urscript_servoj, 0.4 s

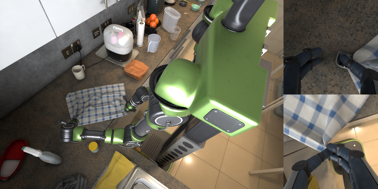R joints -55 -12 112 7 -55 150, 329 95 952, 26 0 -97, -20 -98 -5, 0, tips 0 -6 144, 12 0 145, -12 4 147. L joints 30 9 85 42 -81 63, 573 419 931, 42 20 -88, 28 -96 -8, 37, tips 0 28 145, 12 -26 146, -12 -26 147. Torso joints 774. Base. Camera 63 467 1903, 23 -49 -84, -84 -53 9
servoj([-0.9541, -0.2110, 1.9574, 0.1148, -0.9641, 2.6127]) # right
rq_move(255) # right
set_thumb([0.000, -0.006, 0.144]) # right
set_index([0.012, 0.000, 0.145]) # right
set_middle([-0.012, 0.004, 0.147]) # right
servoj([0.5309, 0.1485, 1.4853, 0.7248, -1.4150, 1.0939]) # left
rq_move(181) # left
set_thumb([0.000, 0.028, 0.145]) # left
set_index([0.012, -0.026, 0.146]) # left
set_middle([-0.012, -0.026, 0.147]) # left
set_torso([0.774])
set_base([0.000, 0.000, 0.0000])

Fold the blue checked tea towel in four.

set_thumb([0.000, 0.020, 0.127]) # right
set_index([0.012, -0.018, 0.134]) # right
set_middle([-0.012, -0.020, 0.133]) # right
servoj([0.5410, 0.1434, 1.5611, 0.7191, -1.4732, 1.1338]) # left
rq_move(182) # left
set_thumb([0.000, 0.027, 0.145]) # left
set_index([0.012, -0.027, 0.147]) # left
set_middle([-0.012, -0.026, 0.146]) # left
set_base([0.000, 0.000, 0.0001])
